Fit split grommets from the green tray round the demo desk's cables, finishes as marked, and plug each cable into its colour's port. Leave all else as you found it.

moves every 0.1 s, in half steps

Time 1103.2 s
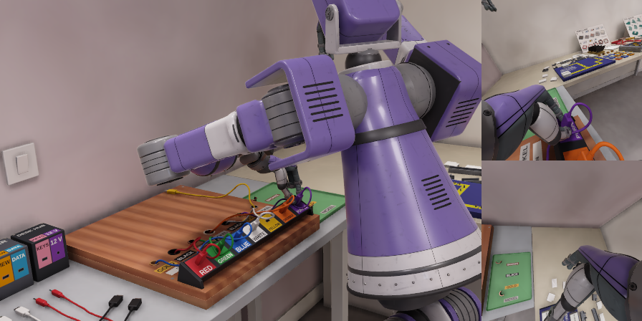C517 R563553692508588453480547586096t515488623i521606624m504606625r487607622e585527629 L527639612532593483435508425006t518468624i516439626m507455562r490457556e452588543

hold
L498506501
L498508501
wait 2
L500500500
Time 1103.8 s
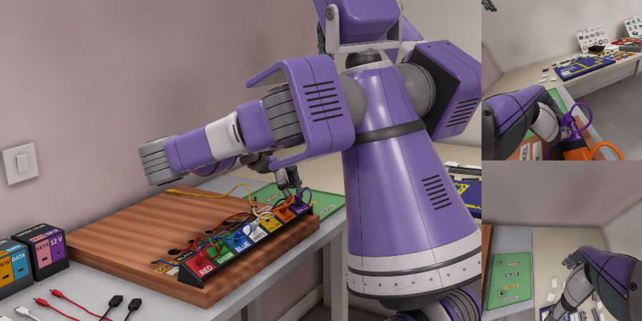C517 R563553691508588453480547586096t515488623i521606624m504606625r487607622e585527629 L527639612532593483435509425006t518468624i516439626m507455562r490457556e452588543

hold
hold
hold
L500500500
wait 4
L498504501496496502500t500475490i505528487m500500501r500500501
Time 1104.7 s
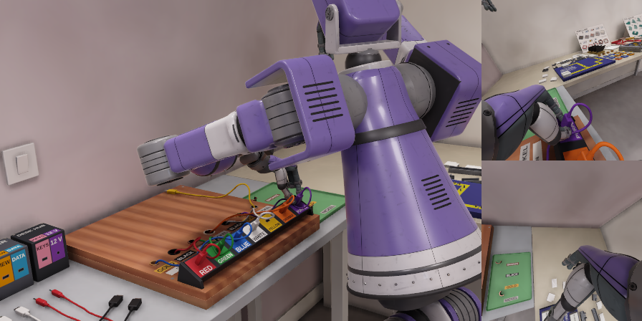C517 R563553692508588453480547586096t515488623i521606624m504606625r487607622e585527629 L527638612532593483435508425006t518468624i516439626m507455562r490457556e452588543

L499508503495492504500t499488496i502513495m500502504r500501505
Lt497503500i500497499m500501506r500502508
Lt497507500i499492499m500500509r500500507
Lt497508501i499492500m500500507r500501505
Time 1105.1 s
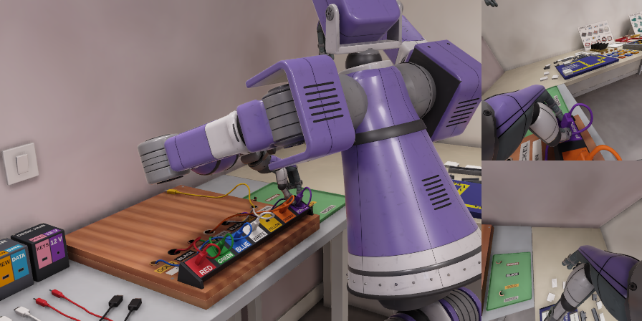C517 R563553691508588453480547586096t515488623i521606624m504606625r487607622e585527629 L527639612531593482437506422009t518470624i516435625m507457569r490459563e452587544

Lt496508501i499494500m500500505r500501503
L494496502t495509501i500498500
L491488504
L487472505t494508500i500501500
